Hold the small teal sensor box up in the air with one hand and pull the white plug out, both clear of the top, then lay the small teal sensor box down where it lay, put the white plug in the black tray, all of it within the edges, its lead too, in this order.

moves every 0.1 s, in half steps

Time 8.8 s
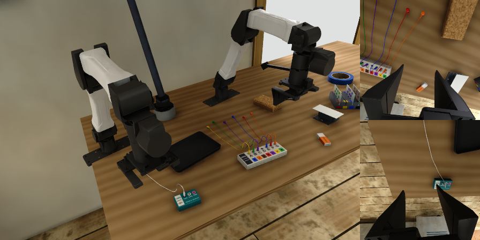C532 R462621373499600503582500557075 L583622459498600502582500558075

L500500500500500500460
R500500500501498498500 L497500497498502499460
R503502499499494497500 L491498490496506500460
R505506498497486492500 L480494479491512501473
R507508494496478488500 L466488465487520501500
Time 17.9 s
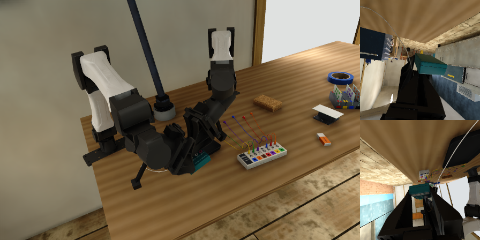C532 R494620378568560542452492588044 L491610380432542440566501425005

hold
hold
R505496504500498500500 L491474496493504502500
R503502503499498504500 L490440494483506504500
R501514503499498508500 L490410492474508505500
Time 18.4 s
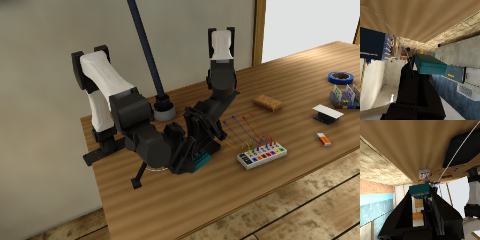C532 R494619378568560542452492588044 L492609380432542440566500425005

R497526503499498513500 L490384494467508507500
R493536502499500519500 L493358495462510509500
R489548500498502523500 L496338499456510509500
R484554496496502526500 L498324499451508509500
R482550491497502525500 L506330500454506508500
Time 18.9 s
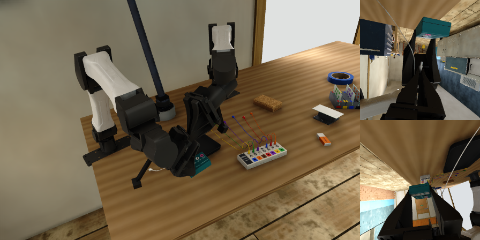C532 R493624378562567541454489588044 L493594380430532436565491424005

R486534492500502517500 L508374501466504506500
R489524496499502513500 L501410496473506504500
L496446499
R500506500499500504500 L496472499490504503500
R502504501
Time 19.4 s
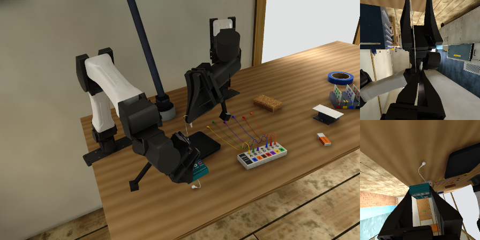C532 R492628377557572539456487589044 L494581380428522435563483424005

hold
hold
hold
hold
R499510497499502502500 L503494503500498500500
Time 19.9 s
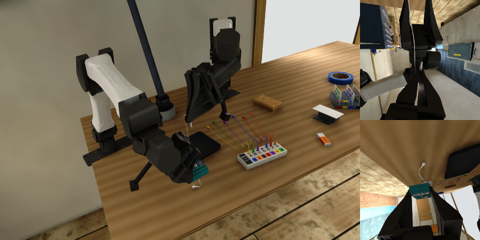C532 R491628376557572539456487589044 L494580380427522435563483424005

R493522495497504503500 L504494506500496500500
R487542490494506504500 L511494511503492499500
R479554483491508507500 L511492515506490500500
R475560475488512508500 L512490518506488500500
R474560473488512508500 L512490520506488500500
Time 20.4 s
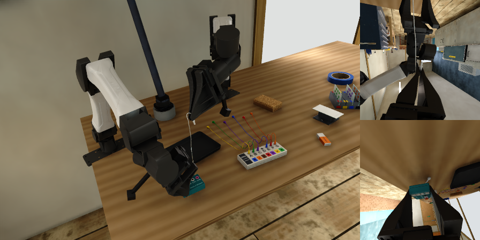C532 R487640373555578531462490592044 L496580382432525431568486428005

R477556476489510506500 L509492521509488499500
R483546483492508503500 L507492522509490499500
R491538490 L506494524509488499500
R495530496 L508492524509488499500
R499518497 L508492524509488499500
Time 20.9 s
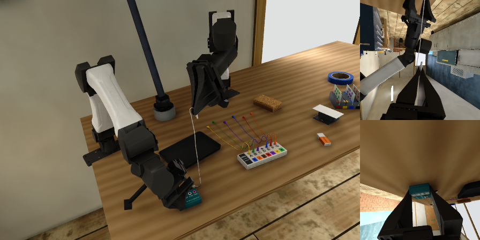C532 R484648370554580525466494594044 L498579387439530427574490434005

R498512499499500502526 L510492523508488501500
L510496523508488501500
L510496523509488499500
R494500500 L508494524509488499500
R492488499 L508494524509488499500
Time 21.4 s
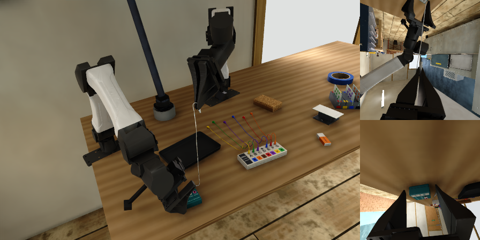C532 R484648370554580525466494594070 L500578391446536423580494441005

R487462495 L508494524509488499500
R479436488500502500500 L510494523509488499500
R467418481 L508494523509488499500
R451414477498504499500 L508494524509490499500
R433420474498506499500 L508494524508490501500
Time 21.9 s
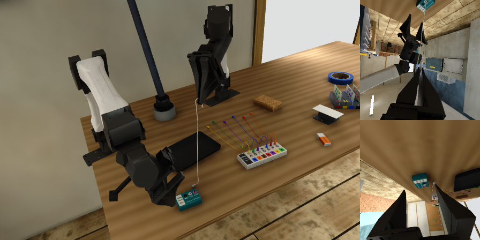C532 R476634367553581524468493594070 L503578396454542422585497448005

R419428471499510497500 L508490523508488501500
R417440470501510498500 L509490521506488500500
R429450472501508498500 L509492521507488498500
R450462480 L508492518504490500500
R466476487498502499500 L505492515504494500500
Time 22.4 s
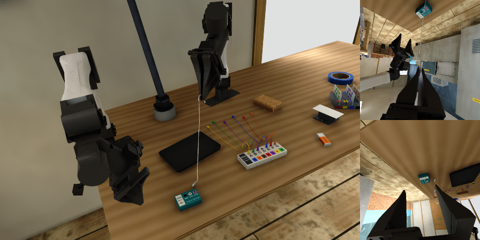C532 R461623361555581521474493596070 L505577400461547421590500456005

R481488493 L503492510502496501500
L499492508
hold
hold
hold
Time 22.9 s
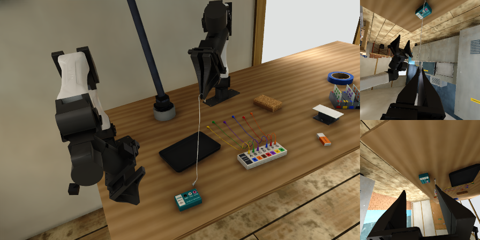C532 R459622360555581520474493596070 L505577401462548421590500457005

hold
hold
hold
hold
L501456530503502499500
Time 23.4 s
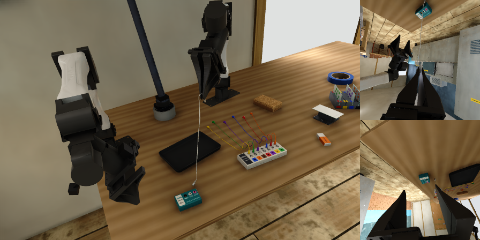C532 R459622360555581520474493596070 L505577401462548421590500456005

L501420558505502498500
L500388573506504496500
L497390578506504496500
L498426581508506495500
L498474583511504494500
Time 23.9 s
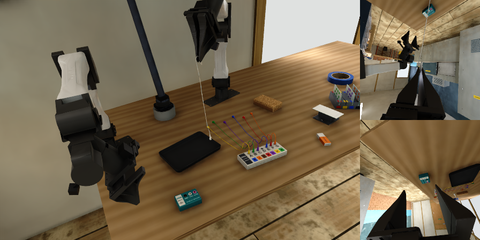C532 R459622360555581520474493596070 L505556418460553425588500453005

L499506579514504492500
L500512577513504494500
L499522579510502495500
L502540582508498495500
L503556585507498494500
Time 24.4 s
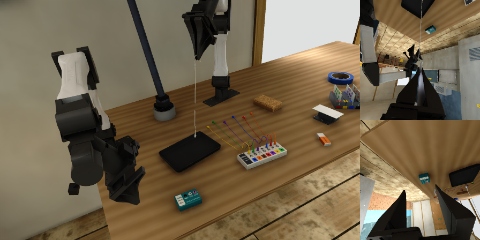C532 R459622360555581520475493596070 L505563436462562431588501452005

L504566572507500494500
L484576530506508496500
L458584486508516497500
L431570452508522497500
L414548441508524495500
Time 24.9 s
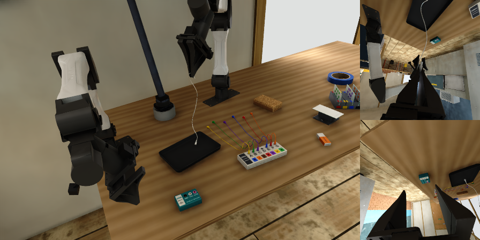C532 R459622360555581520474493596070 L497579437458566438583500444005

L407530440507522494500
L404518437507520494500
L408518445507516494500
L410522450508516495500
L415538458507516494500
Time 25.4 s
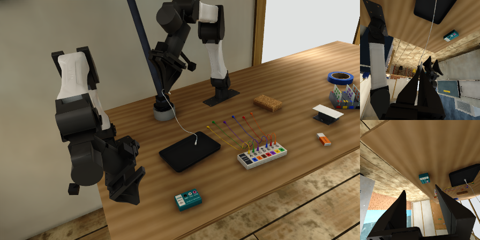C532 R459622360555581520475493596070 L475583424452571448574500433005

L420552458507516494500
L430572464507516494500
L442584467507518492500
L466596476512518485500
L489600483516518481500
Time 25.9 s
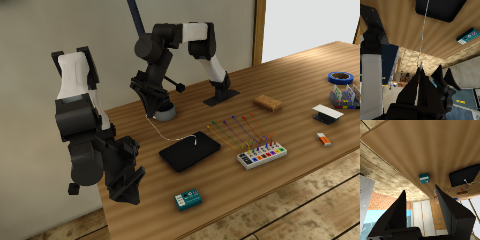C532 R459622360555581520475493596070 L463600415452577459565500424005

L516602498519516478500
L534600513520512476500
L554592521517506479500
L569592527515502482500
L575582534512500485500
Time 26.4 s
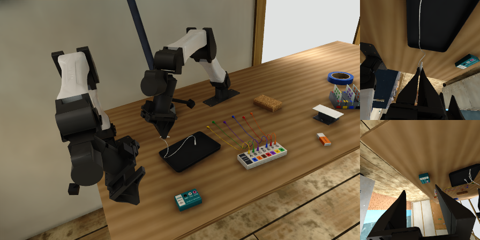C532 R459622360555581520475493596070 L473623419463589474559501419005

L574568535510500487500
L581556540507500488500
R498498499 L588548543506500490500
L585544546506500490500
L577544545506500490500
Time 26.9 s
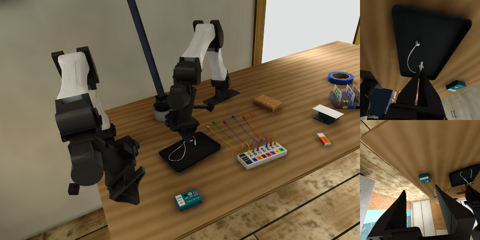C532 R459622360555581520474493596070 L492637429472594480559501420005

L558546538506500490500
L544546526505500491500
L526538515
L519524507501500496500
L509512504
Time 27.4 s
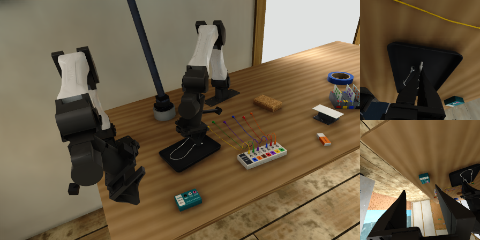C532 R459622360555581520474493596070 L499646434477596484559501420005

hold
hold
L504502500501500498500
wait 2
L504502500500500500510
L503502499
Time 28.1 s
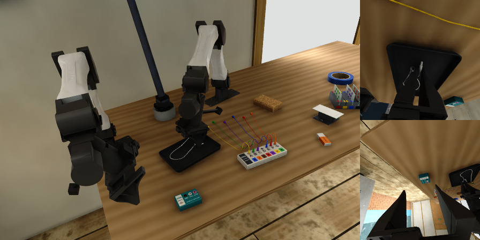C532 R459622360555581520474493596070 L500646434477596484559500420015

hold
hold
L503500499
L502490501
L506476502
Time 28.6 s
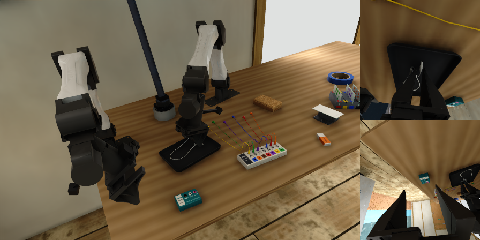C532 R459622360555581520474493596070 L500645434477596484559501420015

L511448504
L517422511
L534406524
L551406535
L559414542
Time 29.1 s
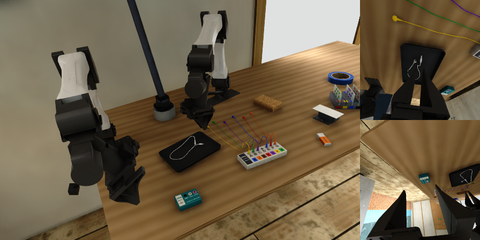C532 R459622360555581520474493596070 L507628439478596484559501420015

L556426543
L543446534
L527464524
L514480514
hold
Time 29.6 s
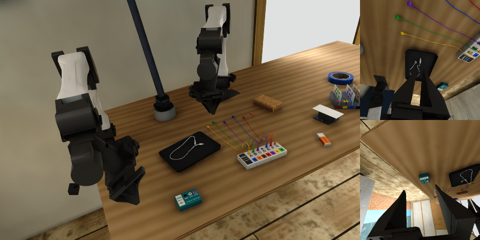C532 R459622360555581520474493596070 L515619446478596485559501420015

hold
hold
hold
hold
hold
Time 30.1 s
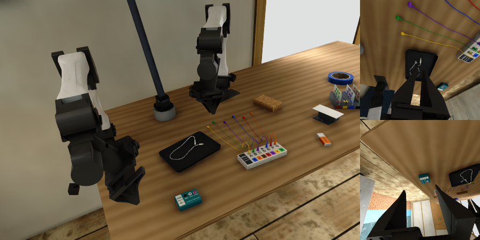C532 R459622360555581520474493596070 L515619446478596485559501420015

hold
hold
hold
hold
hold
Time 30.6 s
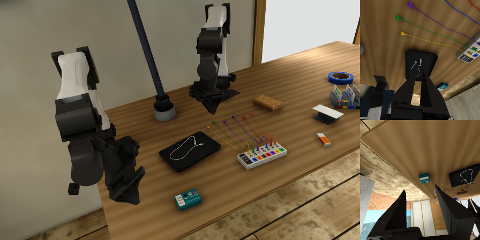C532 R459622360555581520474493596070 L515619446478596485559501420015

hold
hold
hold
hold
hold
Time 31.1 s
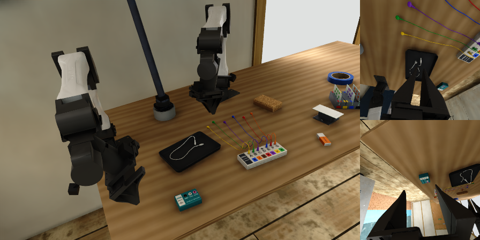C532 R459622360555581520474493596070 L515619446478596485559501420015

hold
hold
hold
hold
hold
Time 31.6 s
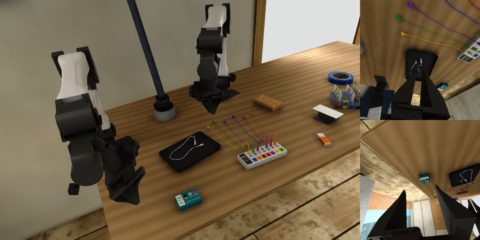C532 R459622360555581520474493596070 L515619446478596485559501420015

hold
hold
hold
hold
hold
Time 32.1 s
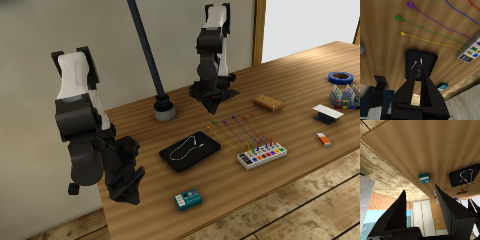C532 R459622360555581520474493596070 L515619446478596485559501420015

hold
hold
hold
hold
hold
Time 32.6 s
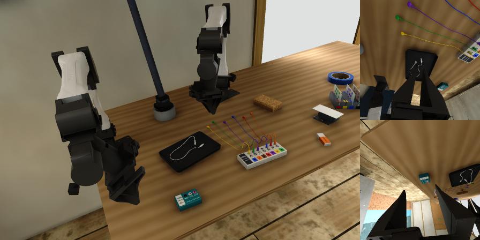C532 R459622360555581520474493596070 L515619446478596485559501420015

done
